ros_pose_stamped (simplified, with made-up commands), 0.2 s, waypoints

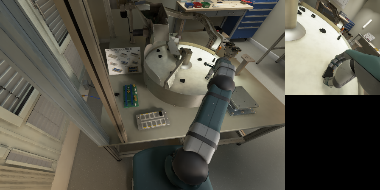R 696 -451 249, 4 11 -99, 70 -71 -5, 35, tips 15 20 124, 24 69 126, 6 70 125. Base. Camera 15 166 919, 62 -5 -79, -8 -100 0
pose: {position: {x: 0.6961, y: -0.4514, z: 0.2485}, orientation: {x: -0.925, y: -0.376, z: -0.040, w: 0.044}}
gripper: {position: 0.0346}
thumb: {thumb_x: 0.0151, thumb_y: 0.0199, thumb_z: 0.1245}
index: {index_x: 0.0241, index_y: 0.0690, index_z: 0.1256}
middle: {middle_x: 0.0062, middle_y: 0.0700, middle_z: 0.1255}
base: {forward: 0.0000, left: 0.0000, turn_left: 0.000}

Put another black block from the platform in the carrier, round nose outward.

pose: {position: {x: 0.6952, y: -0.4514, z: 0.2494}, orientation: {x: -0.925, y: -0.376, z: -0.040, w: 0.044}}
gripper: {position: 0.0190}
thumb: {thumb_x: 0.0161, thumb_y: 0.0319, thumb_z: 0.1225}
index: {index_x: 0.0231, index_y: 0.0620, index_z: 0.1246}
middle: {middle_x: 0.0062, middle_y: 0.0640, middle_z: 0.1245}
